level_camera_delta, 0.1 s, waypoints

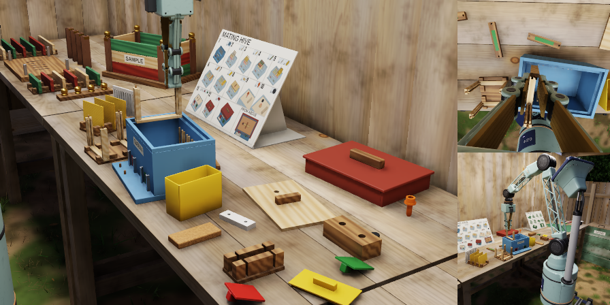R -145 395 1533, 0 100 0, 39 0 -92, 17. Base. Camera 634, 0 37 93, 100 0 0

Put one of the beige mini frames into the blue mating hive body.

R499504500500501499494 B500500500
